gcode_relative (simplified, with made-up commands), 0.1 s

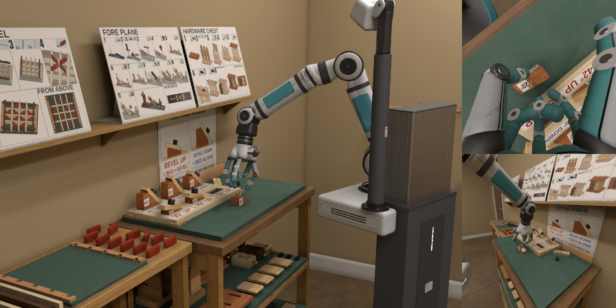R 424 353 909, -11 31 -95, 94 35 1, 43, tips 0 -39 147, 109 -35 131, 14 20 147, -15 20 147, 20 6 93. Base. Camera -1107 1687 1473, 74 -63 -22, -65 -76 0

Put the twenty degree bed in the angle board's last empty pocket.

G91 G1 X-0.3 Y0.3 Z-3.5 A0.0 B0.0 C0.0 S42.9
